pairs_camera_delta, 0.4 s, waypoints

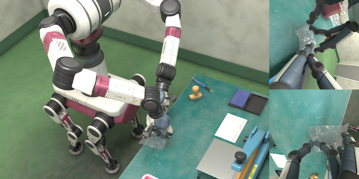R 122 192 1545, 27 68 68, -86 -15 48, 0, tips 0 -9 147, 23 81 144, 0 8 149, -23 77 145. L 77 145 1610, -26 95 -17, -73 -31 -60, 0, tips 0 -20 144, 23 -9 156, 0 -32 158, -23 -10 155. Camera 1268, -12 -71 -69

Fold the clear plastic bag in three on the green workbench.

R: position x=-9 y=-4 z=+4 rotation rx=-2.1 ry=+2.9 rz=-2.6 thumb thumb_x=+0 thumb_y=+13 thumb_z=-5 index index_x=+0 index_y=-3 index_z=+1 middle middle_x=+0 middle_y=-15 middle_z=-7 ring ring_x=+0 ring_y=+0 ring_z=+0 | L: position x=+1 y=+1 z=+1 rotation rx=+0.1 ry=-0.1 rz=+0.0 thumb thumb_x=+0 thumb_y=-17 thumb_z=-16 index index_x=+0 index_y=+0 index_z=+0 middle middle_x=+0 middle_y=+15 middle_z=-1
